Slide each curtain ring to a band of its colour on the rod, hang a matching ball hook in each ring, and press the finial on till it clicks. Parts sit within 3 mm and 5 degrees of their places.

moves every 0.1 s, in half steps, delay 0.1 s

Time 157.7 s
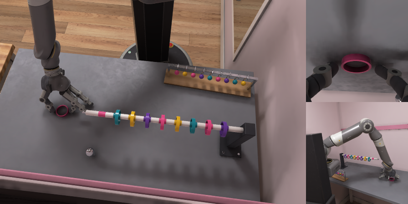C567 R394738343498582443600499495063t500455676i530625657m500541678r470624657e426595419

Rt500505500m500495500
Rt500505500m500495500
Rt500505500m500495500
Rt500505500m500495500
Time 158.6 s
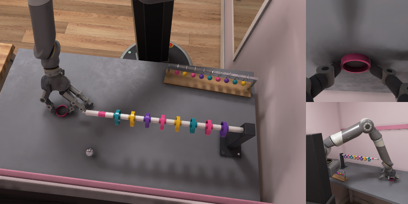C567 R394738343498582443600499495051t500459676i530623658m500533678r470624658e426595419

R503446500497502494500i500493505r500493506
R507422498491506483500i500493505r500492506
R513408495486510471500i500493505r500492505
R514402494483514463500t500504499i500493505r500496502
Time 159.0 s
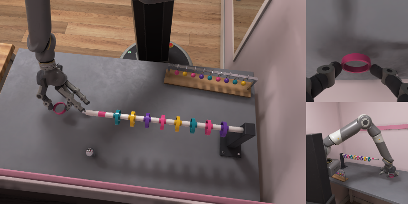C567 R396725342504579439599489492050t500460676i530614666m500534678r470614666e429588421

R517402491481514458500i500494504m500493498r500496502e502466542
R519408491482512457500r500495503e496478543
R519418491484510455500
R523438486488508454500
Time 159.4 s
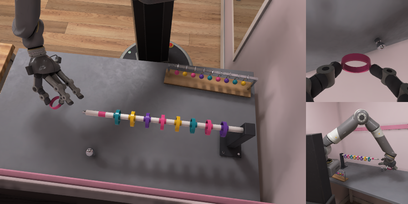C567 R400704340519567428590458485050t500460676i530607670m500533678r470607670e430579429

R525458485492504452500i500498501m500494499
R529478483493502451500
R532492480496500451500
R536502476498498452500
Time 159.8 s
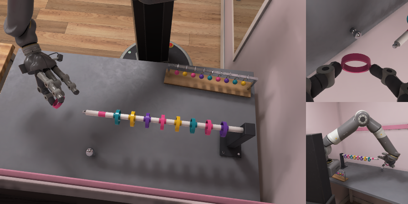C567 R406695337538553424568429484050t500460676i530606671m500533678r470605671e427582432

R538506473498498452500
R536506473501496452500
R534502474505494453500
R529498477509494454500
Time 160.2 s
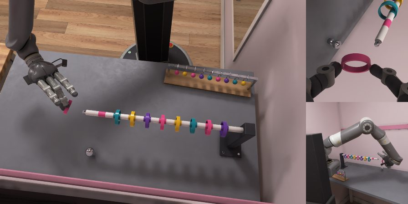C567 R415696331556536425538409485050t500460676i530605671m500533678r470605671e420595430

R523494478511492456500
R516492482511490458500e481566494
R513492485510490463500
R509492490509494470500
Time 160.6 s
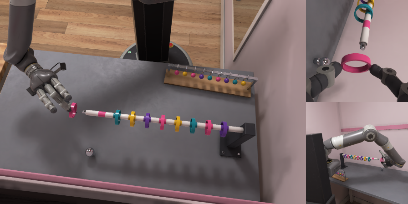C567 R420694326572519433505403477050t500460676i530605671m500534678r470605671e416612427

R507494493506496478500
hold
R500498500500498497500
R500498500
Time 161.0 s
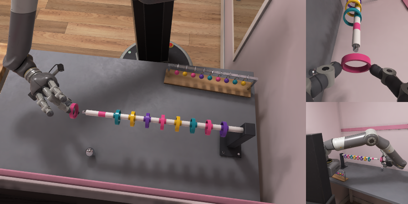C567 R421693325575514435496403475050t500460676i530605671m500533678r470605671e415616427

hold
R504500498
R524502497
R548502495
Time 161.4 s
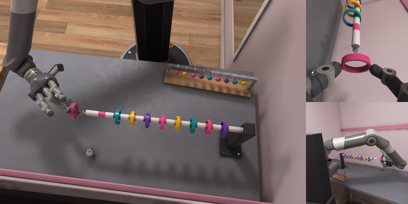C567 R422693325575514435496403475050t500460676i530605671m500533678r470605671e415616426

R572502490
R584504490
R582508493501498499500
R566512496e508488491
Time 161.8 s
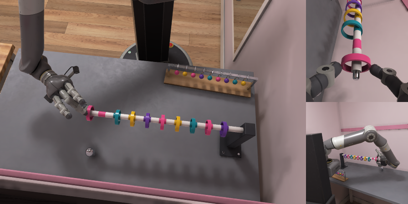C567 R438694323575514435496403475050t500460676i530605671m500533678r470605671e417610424

R547516499e503500494
R527516503
R511510502
hold
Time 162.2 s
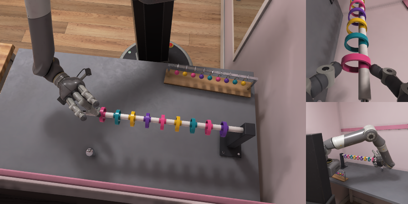C567 R447697323575513436495403474050t500460676i530605671m500534678r470605671e419609422

hold
Rt500502500m500497499
Rt500499500m500499500
Rt500498500m500501500
Rt500497500m500502500
Rt500496500m500504500
Rt500493500i500505497m500509500r500505497
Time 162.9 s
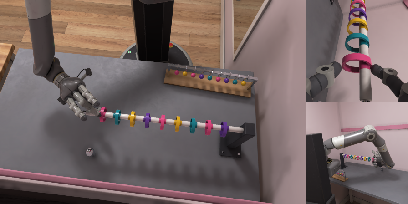C567 R447697323575513436495403474054t500459676i530605671m500536678r470605671e419609422

Rt500496500i500512492r500512492
Ri500515490m500505500r500514490
Ri500512491r500512491
Ri500508493r500508493
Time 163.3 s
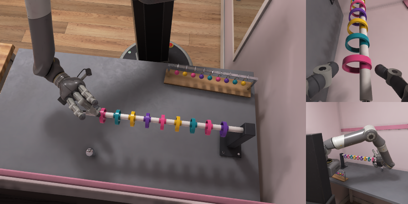C567 R447697323575513436495403474066t500454676i530616664m500544678r470615664e419609422

R499500510r500505496
R494500527i500503497r500503497
R491498540
R492498541r500501499
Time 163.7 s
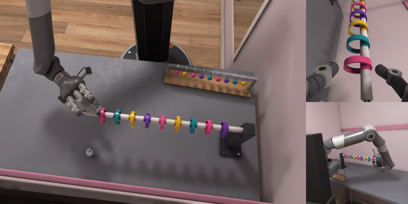C567 R446697326575514436495404474066t500454676i530623658m500544678r470623658e418609424

R494500530
hold
hold
hold
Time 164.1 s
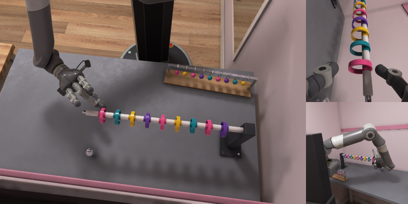C567 R445697332575513436495403474066t500454676i530624657m500544678r470625657e417607427

hold
hold
R500500497 B499500500
R501500493 B496500500
R504500487 B494500500
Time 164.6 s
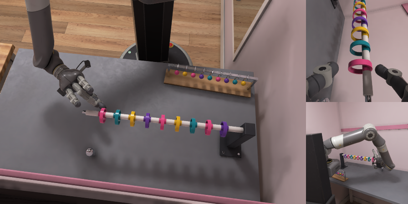C567 R445697332575514436495403474066t500454676i530624657m500544678r470625657e417607427

R504498484 B492500500
R505500480 B489500500
R506500476 B487500500
R506498476 B487500500
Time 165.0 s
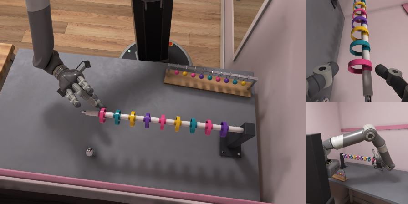C567 R445697332576513436495404474066t500454676i530624657m500544678r470624657e417608429

R506500473 B486500500
R506500470 B485500500
R504500471 B485500500
R506500476 B486500500
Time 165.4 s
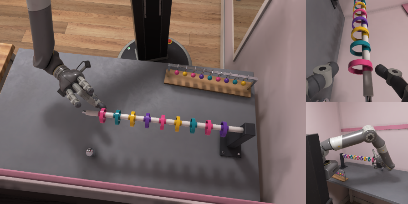C567 R445697331576513436495403474066t500454676i530624657m500544678r470624657e417610431

R507500474 B487500500
R505500477e502508491 B488500500
R503500481e500508497 B490500500
R504500484 B492500500
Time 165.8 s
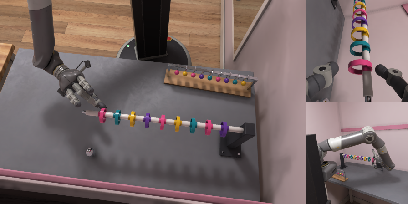C567 R445697332576513436495404474066t500454676i530624657m500544678r470624657e417611434

R504500487 B494500500
B496500500
hold
R500500500
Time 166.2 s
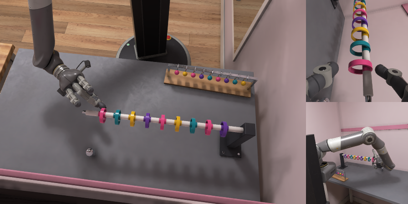C567 R445697332576513436495403474066t500454676i530624657m500544678r470624657e417613435

hold
hold
hold
R526502513494496503500t500506500m500494500
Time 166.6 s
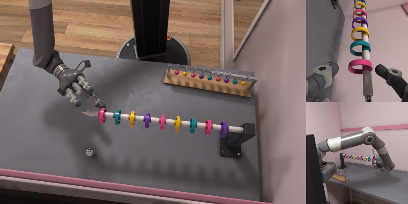C567 R445697332576513436495403474066t500454676i530624657m500544678r470624657e417612435

R554506527490492508500t500512500m500488500
R580510537485488513500t500512500m500488500
R595512544482484516500t500507500m500493500
R604512546481480518500t500511498i500498502m500483496r500498502e514478488
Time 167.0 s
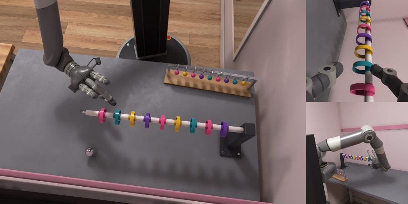C567 R458699338579514440504402483046t500464676i530624657m500533678r470624657e418609435

R608510545481478521500t500503500i500501500m500496500r500500501e518474484
R609510540481476524500t500509498i500499501m500487496r500499502e527470473
R611510536480474528500t500522493i500493505m500470488r500494505e537464466
R613510530480470531500t500500501i500501500m500504501r500500499e546458461
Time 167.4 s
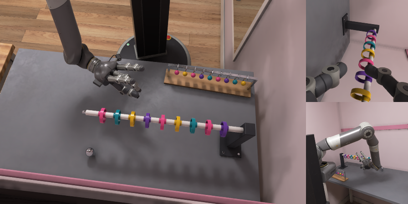C567 R486702349586521453525403503016t500476674i530622659m500515673r470622659e424601429

R612508526480470533500r500504497
R609506520482470535500r500507494
R604506516483468536500
R603506512483468536500
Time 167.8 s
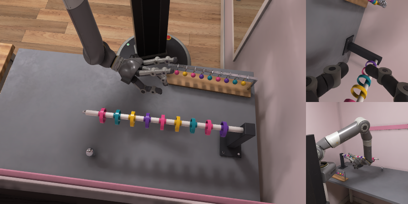C567 R508704354588536467544413522032t500472676i530624657m500526678r470624658e434593422

R603504512483470536500e583446465
R600502512485470538500e589444470
R596502514485468538500e599446471
R593502514488466537500e608448477
